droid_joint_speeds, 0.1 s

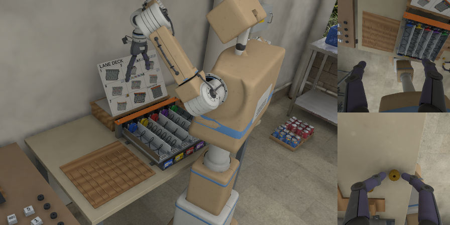R joints 41 77 -123 101 -8 -21 -64, 84 -490 14, 0 0 -100, -96 27 0, 35, tips 0 -26 146, 0 26 146. L joints 136 2 -116 80 -76 49 -107, 394 111 495, 0 0 -100, 0 -100 0, 126, tips 0 75 146, 0 -74 147. Torso joints 718. Base. Camera -305 1108 1105, 39 -74 -55, -85 -52 9

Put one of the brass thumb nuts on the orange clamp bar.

[0.00, 0.00, 0.00, 0.00, 0.00, 0.00, 0.00, 0.77, 0.000, 0.033, 0.000, 0.000, -0.021, 0.000, 0.00, 0.00, 0.00, 0.00, 0.00, 0.00, 0.00, 0.00, 0.000, 0.000, 0.000, 0.000, 0.000, 0.000, 0.000, 0.000, 0.000, 0.00]
